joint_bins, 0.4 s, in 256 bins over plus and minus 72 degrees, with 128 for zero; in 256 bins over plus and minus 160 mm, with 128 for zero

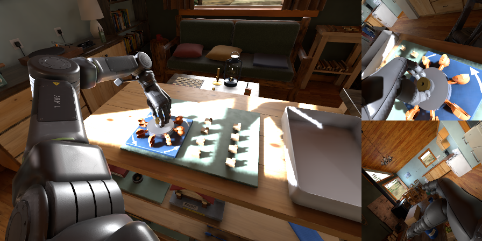R joints 30 133 23 130 -118 77 -21, 363 -352 601, 100 3 -9, 5 -97 23, 96, tips 15 -12 123, 21 106 124, 4 106 125, -13 107 122, -28 104 102. L joints -42 103 25 67 142 -88 -113, 356 546 87, 0 0 -100, -1 100 0, 31, tips 15 -26 125, 23 -73 125, 6 -73 125, -10 -40 66, -22 -39 59. Torso joints 271. Base. Head 49 38. Camera 76 67 531, 49 59 -64, 75 -66 -4

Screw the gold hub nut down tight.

128 128 128 128 128 128 128 255 128 128 128 128 128 128 128 128 128 128 128 128 128 128 128 114 140 131 120 129 115 97 33 129 114 123 127 135 127 128 135 126 128 128 124 129 127 125 128 128 128 128 128 128
